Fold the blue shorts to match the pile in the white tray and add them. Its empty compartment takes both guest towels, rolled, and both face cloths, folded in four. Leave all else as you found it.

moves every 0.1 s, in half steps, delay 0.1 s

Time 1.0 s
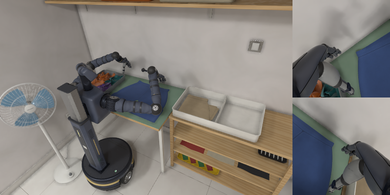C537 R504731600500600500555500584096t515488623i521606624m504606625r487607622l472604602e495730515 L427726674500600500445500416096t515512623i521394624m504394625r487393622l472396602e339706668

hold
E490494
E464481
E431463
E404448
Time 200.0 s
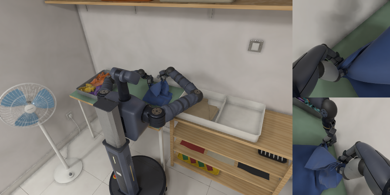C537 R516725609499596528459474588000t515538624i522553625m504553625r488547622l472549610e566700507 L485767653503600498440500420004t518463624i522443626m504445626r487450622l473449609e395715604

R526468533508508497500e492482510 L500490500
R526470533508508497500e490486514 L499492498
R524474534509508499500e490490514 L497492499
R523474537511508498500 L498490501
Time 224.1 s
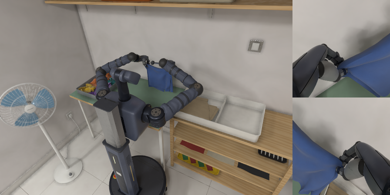C537 R529697599516594530537466587002t515536624i520553625m504553625r488548622l473550610e565686506 L482697630521594527444534425003t518462624i522443626m504445626r487451622l473449609e383690602

hold
hold
hold
R513492494504502500500 L512492493502500499500
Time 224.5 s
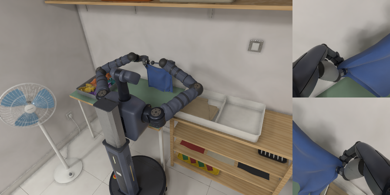C537 R529697599516594530537466587002t515536624i520553625m504553625r488548622l473550610e565686506 L482697630521594527444534425003t518462624i522443626m504445626r487451622l473449609e383690602

R527486490506502498500 L526486488503502498500
R541480483505504497500 L542480481508502497500
R551476480507504496500 L552476477510500496500
R555474479508504495500 L554474478510500496500
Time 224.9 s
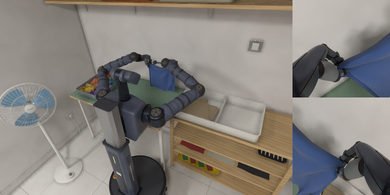C537 R536694596518593533538463585002t515536624i520553625m504553625r488548622l473550609e567686502 L489694627523593530444538427003t518462624i522443626m504445626r487451622l473449609e387689603

R555476479508506495500 L554476478510500496500
R557478481508506495500 L554478477510502496500e549478500
R557482481508506495500 L554480477511502495500
R557486481508506495500e518504458 L554484478511502495500
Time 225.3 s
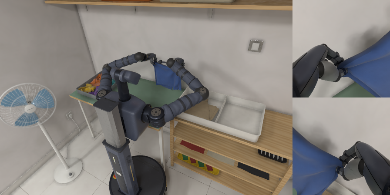C537 R548689592523590538540456580002t515536624i520553625m504553625r488548622l473550610e571687494 L501689623525590536444544430003t518462624i522443626m504445626r487451622l473449609e399685603

R557490481508504495500e517508459 L555490479510500496500
R557494481508502495500e517514456 L557492481510500496500
R557496481508500495500e514512458 L555496479510502496500
R559498482507500493500 L557498478508504495500
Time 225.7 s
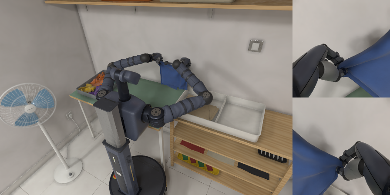C537 R561687589528586543540449576002t515536624i520553625m504553625r488548622l473550609e575689485 L513687619528586542445550433003t518462624i522443626m504445626r487451622l473449609e410683602

R559498482507500493500 L558498480508502495500
R559498482506498494500 L558498480508502497500
R561498480506498494500 L559498482508502497500
R560500479507498493500 L559500482508502495500e550494485
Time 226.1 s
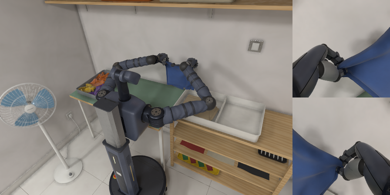C537 R574687585531583547536444574002t515537624i520553625m504553625r488548622l473550609e578692476 L526687615531583547445555438003t518462624i522443626m504445626r487451622l473449609e421682600

R561500480507498493500 L559500482508502495500
R559498482507498496500 L561496480510502496500
R559498482507498496500 L561498480510502496500
R562500482507498493500 L560498483508502495500
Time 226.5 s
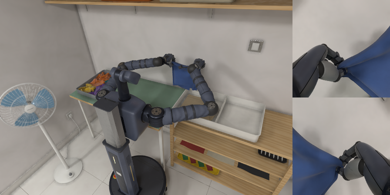C537 R589687580534578552532438572002t515537624i520553625m504553625r488548622l473550610e579696465 L541686610534578552446561443003t518462624i522443626m504445626r487451622l473449609e436682595

R560500483507498493500 L559500484508502495500
R560500486507498493500 L559500484510502496500e547498473
R560498486506498494500 L560500486510504496500e547496470
R558498487506498494500e498498475 L558498487508504495500
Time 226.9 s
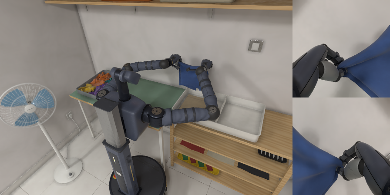C537 R601687578537574556528434569002t515537624i520553625m504553625r488548622l473550610e579698460 L553687608536575556446566447003t518462624i522443626m504445626r487451622l473449609e444682591

R558500487507498493500e499498479 L557498490508502495500
R557498490507498493500t502513496 L557498490510502496500
R558502491506498494500 L558500491508502497500
R562508497505496492500 L562508497508504497500
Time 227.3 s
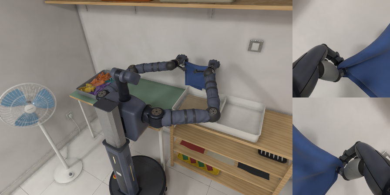C537 R616687575540569560523429566002t515537624i520553625m504553625r488548622l473550610e579699456 L568686605539570560447570452003t518462624i522443626m504445626r487451622l473449609e457683581

R564514500505496490500 L564514500511506498500
R561522504505496490500 L560522502512506500500
R551530506504494491500 L550530504512506500500
R534538505 L534540505507504500500e523520476
